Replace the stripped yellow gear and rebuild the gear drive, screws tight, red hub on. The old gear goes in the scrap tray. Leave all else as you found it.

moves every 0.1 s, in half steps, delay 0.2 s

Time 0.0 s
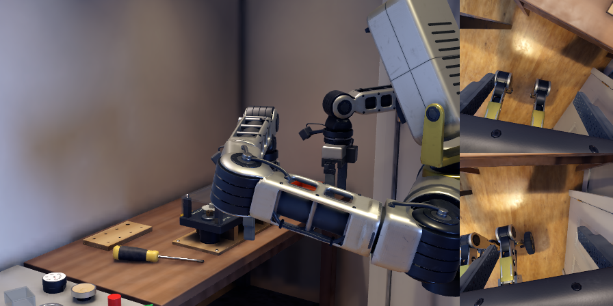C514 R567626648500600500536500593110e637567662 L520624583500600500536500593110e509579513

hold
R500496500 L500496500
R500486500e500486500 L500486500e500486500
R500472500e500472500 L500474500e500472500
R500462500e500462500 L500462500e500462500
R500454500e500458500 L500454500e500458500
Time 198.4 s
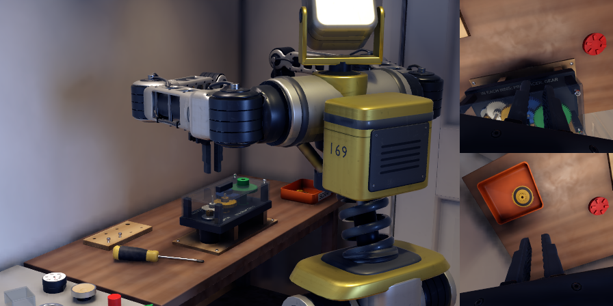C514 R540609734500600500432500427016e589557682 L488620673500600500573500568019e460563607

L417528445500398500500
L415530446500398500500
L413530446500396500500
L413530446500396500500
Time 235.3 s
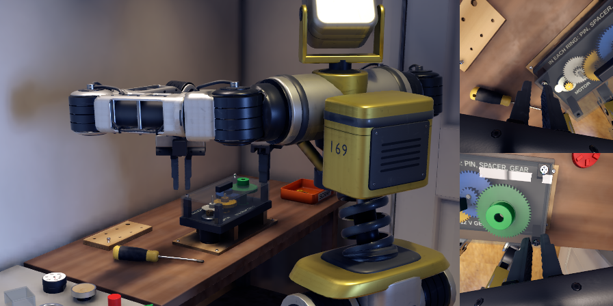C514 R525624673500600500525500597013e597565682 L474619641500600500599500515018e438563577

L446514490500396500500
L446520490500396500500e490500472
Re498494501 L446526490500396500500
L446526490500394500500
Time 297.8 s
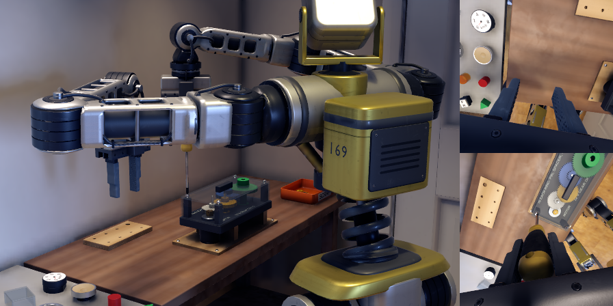C514 R479587642499600501600501510033e549545659 L451609596500600500560500580046e437558525

R500510500
hold
hold
R500510500499524498500
R500510500500550500500
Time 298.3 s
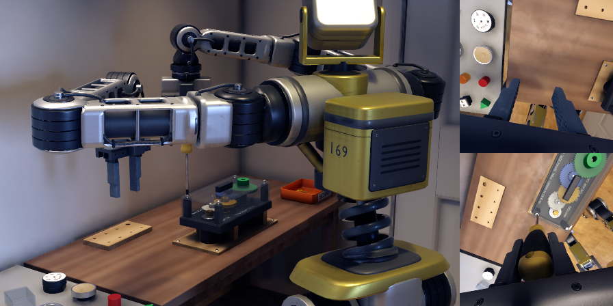C514 R479588642499600501600501510033e549545659 L451609596500600500560500580046e437558525

R500510500500560500500
R500510500499562498500
R500510500499562498500
R500510500500562500500
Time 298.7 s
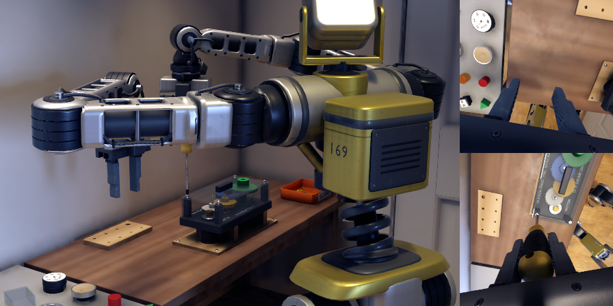C514 R479588642499600501597501476033e549545658 L451609596500600500560500580046e437558525

R500510500498562501500
R501510502498564499500
R500510500498566499500
R500510500500566500500
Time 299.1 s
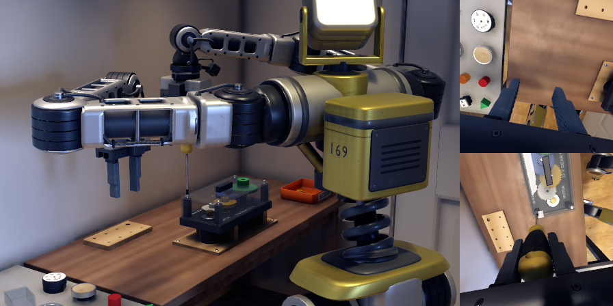C514 R479588642499600501579501439033e549544658 L451609596500600500560500580046e437558525

R500510500500544500500
hold
R499510502498508499500
hold
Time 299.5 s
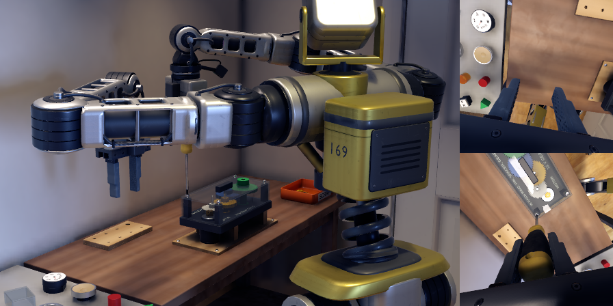C514 R480588642500600501555501417033e549544658 L451609596500600500560500580046e437558525

R500510500500506500500
hold
hold
R498504501499498498500
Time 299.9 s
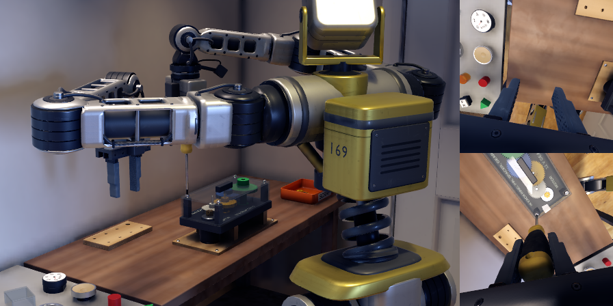C514 R480588642500600501554501416033e549544658 L451609596500600500560500580046e437558525

R498500501499494498500
R500490500500494500500
R502482499 L501498502500498500500
R502478499499498502500 L506496507497490497500
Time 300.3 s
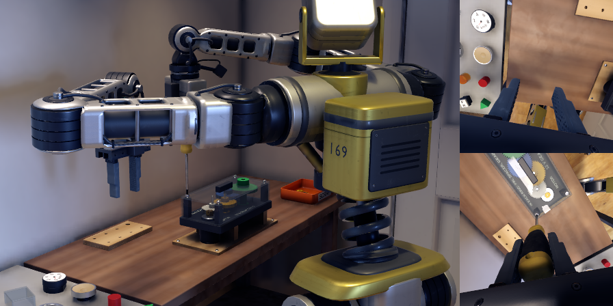C514 R479588642501600501557500418033e549543658 L451609596500600500560500580046e437558525

R502480501494498508500 L515494517496480491500
R508494500481494524500 L530488534491462482500
R514512498467492540500 L544480550488442472500
R518530499459490548500 L558472570490424463500
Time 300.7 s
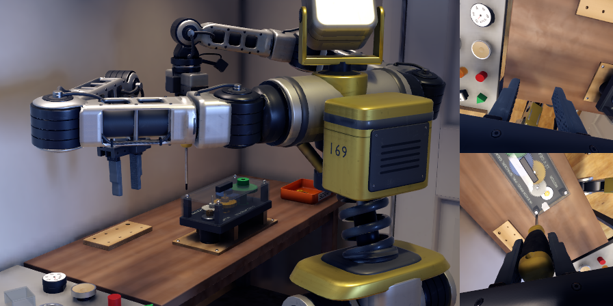C514 R480584642495600497559501419033e554543663 L453608598505600498550500587046e435558531

R520540497458488551500 L567466582495410456500
R519542495459488548500 L569464589502406452500e496494526
R519536495461490541500 L564464593510408454500
R514526498470492529500 L553468583514418461500
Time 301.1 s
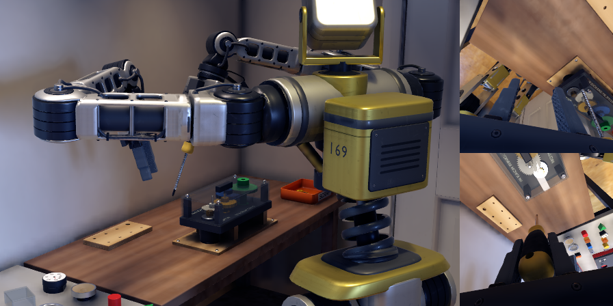C514 R484591641461586468565500424033e575563678 L466601614535594504491499600046e433557542

R508516500482496517500 L543474567517432469500
R504508499492498508500 L527480549515452479500
L516488529511470489500
L506494513507486494500
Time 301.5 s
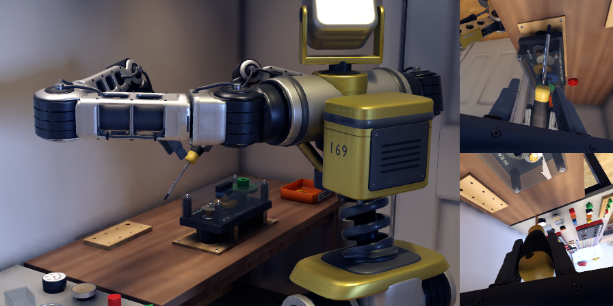C514 R487596641448569451568499427033e585575679 L477595631548580537439501579046e433558541

L501498504
L500500500500500500500
hold
L502502499
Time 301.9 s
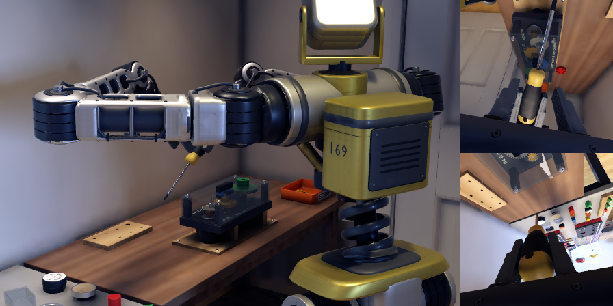C514 R487596641448569450569500427033e585575679 L479593634547577544431500573046e433558540

L505510505
L511518510
L519528516
L522534519
L519530518
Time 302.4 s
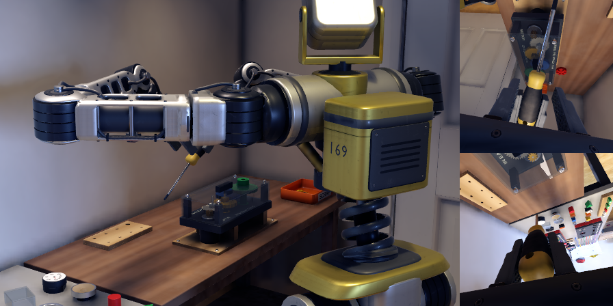C514 R487596641448569450569500427033e585575679 L480596635547577544431500573046e433559543

L513522511
L508512506
hold
hold
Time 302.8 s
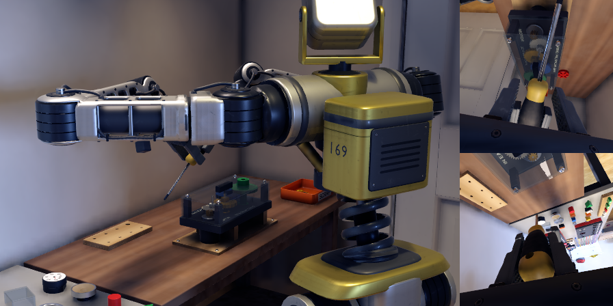C514 R487596641448569450569500427033e585575679 L484602638547577544432501573046e433560547

L498500499500500500460
L499500498500500500460
L500500500500500500468
hold
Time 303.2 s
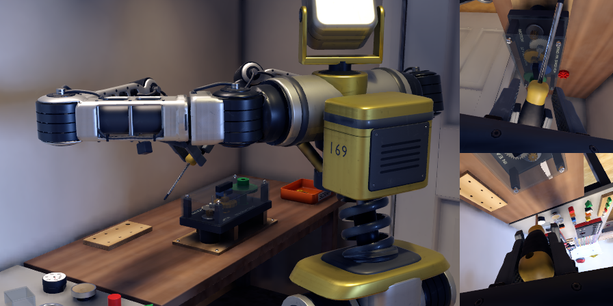C514 R487596641448569450569499427033e585575679 L484602639547577544432500573026e433560547

hold
hold
R500500500500500500523
hold
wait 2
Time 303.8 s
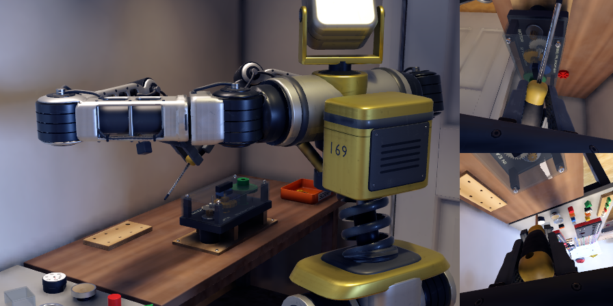C514 R487596641448569450569499427053e585575679 L484602638547577544432500573026e433560547

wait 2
R508488508
R519474518
R531458531
R539446539
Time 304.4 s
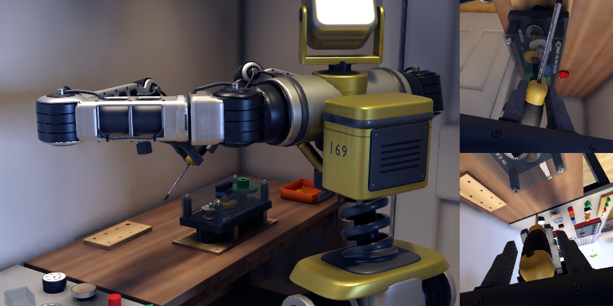C514 R488594642448569450569499427056e586574680 L484602638547577544432500573026e433560547

R536452534
R525470524502502499500 L500500500501498502500
R510492516503510497500 L495506497499488502500
R500510515508520490500 L488514493495476503500
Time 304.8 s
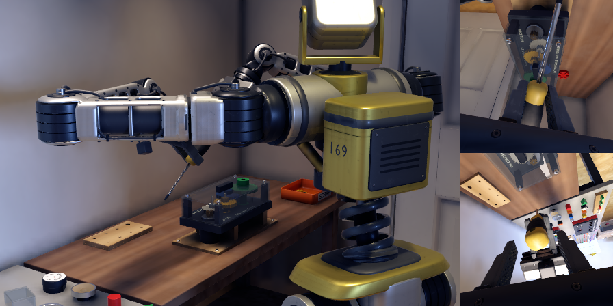C514 R495584649448569450568500427056e593570681 L484602639547577544431500573026e433560547

R495528522513540480500 L480528487489458507500
R496542532518560468500 L472540481484442510500
R498552540518576458500 L469546477480432510500e500492500
R499558542514586451500 L468548473479428508500
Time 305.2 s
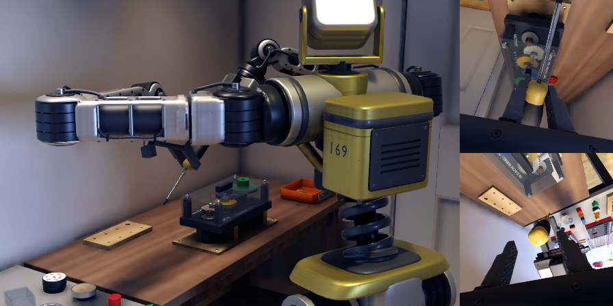C514 R496588654447579469550499413056e593564682 L481607636532581549416501554026e433560544

R503558541505592449500 L468548471479428506500
R505556536499590449500 L470548471478426502500
R506550530492582453500 L471548470477426498500
R504542522488570462500 L473548468478426494500
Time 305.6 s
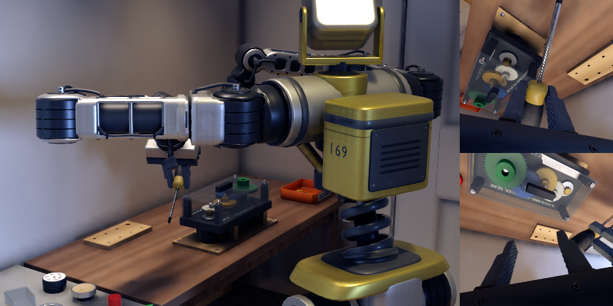C514 R496600663472596503486499401056e579556679 L474618630501590544400500503026e433561548

R504528514489550474500 L475548467479426491500e500512525
R502518506492530486500 L477546467478428489500e502508524
R501508502495514495500 L479544468482428486500
L479546468483426484500
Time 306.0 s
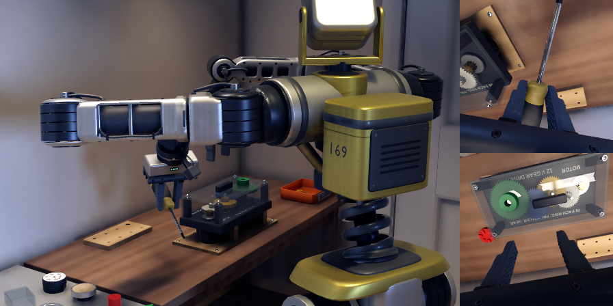C514 R497608667499600501443500418056e569557675 L468629624487596524414501449026e433563554

L481546468487428483500
L484544471489430482500
L486540477491432482500
L489534482495442483500
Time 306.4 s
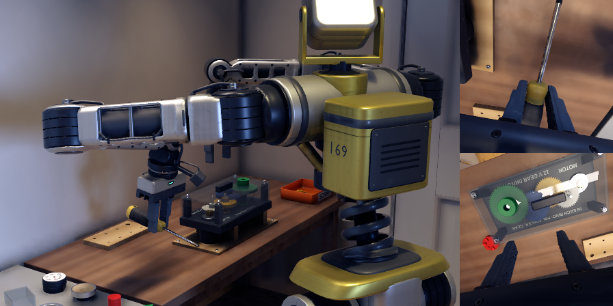C514 R497609667500600500440500420056e569557675 L464639616491599505454501411026e433568553

L493536487499466490500
L496538493e502510499
L499534496e502506506
L500522500500500500500
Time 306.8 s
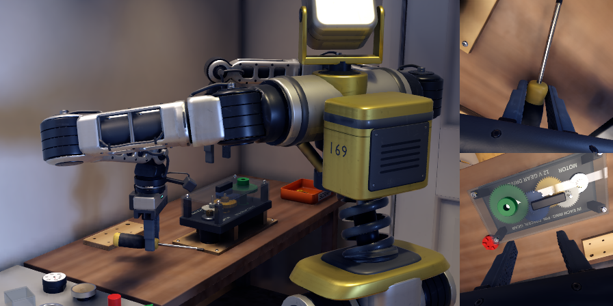C514 R497609667500600500440500420056e569557675 L461647613500600500487500401026e434571550

L500512500
hold
hold
hold
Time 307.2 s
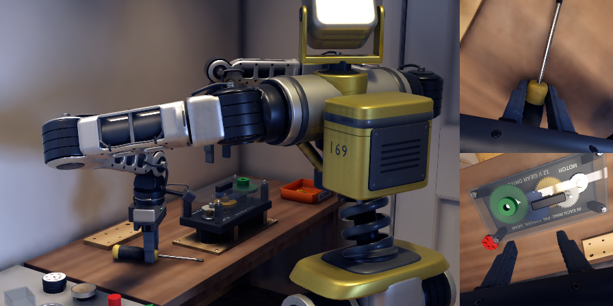C514 R497609667500600500440500420056e569557675 L461652613500600500488500401026e434572551

L500498500500502500524
hold
L500500500500500500500
hold
hold
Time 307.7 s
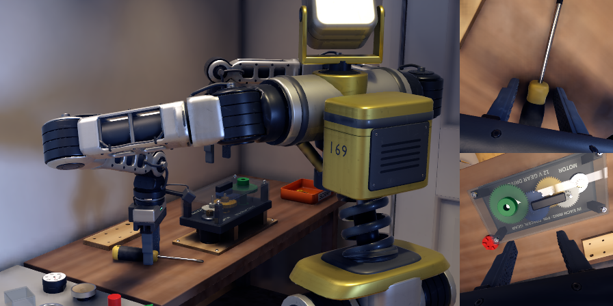C514 R497609667500600500440500420056e569557675 L461652613500600500487500401050e434572551

hold
R504506514500504500500 L500484500
R509512533500508500500 L500464500
R516524560500514500500 L500436500
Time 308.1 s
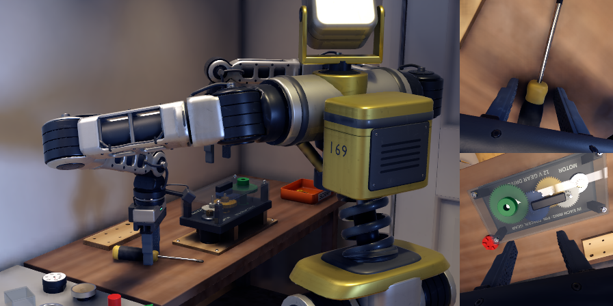C514 R497609668500600500439500421056e569557675 L461651613500600500487500401050e434572550

R522534583500520500500 L500412500
R528538598500524500500 L500394500
R527544602500526500500 L502390499
R526558597502524499500e507514502 L502394499e498460494
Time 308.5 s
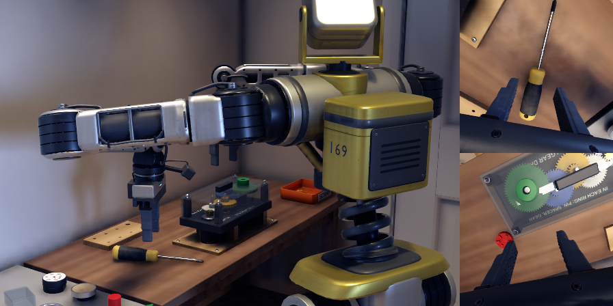C514 R502616685500600499429499430056e574561677 L461632613500600501487501401050e433565547

R522572583502520499500e497532497 L500402500e501460498
R518580568500516500500 L499428498
R513584550500512500500 L499456498
R508568529502508499500 L500480500
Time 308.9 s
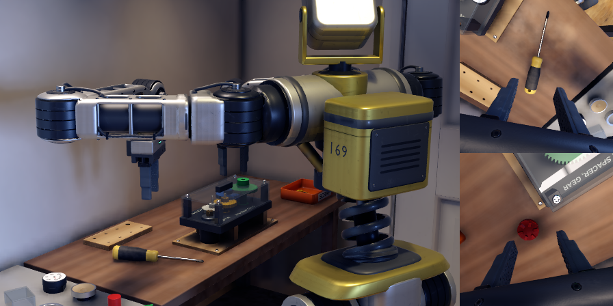C514 R507631704500600499418500442056e573568677 L462611613500600500487500401050e433558546

R500546508
R498522501
hold
R500500500
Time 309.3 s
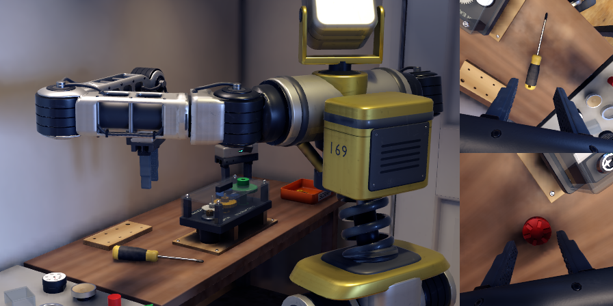C514 R508642708501600500416500445056e571573675 L461609613500600500487500401050e433557546

hold
R500502500
R500510500
R500520500
R500534500
R500540500
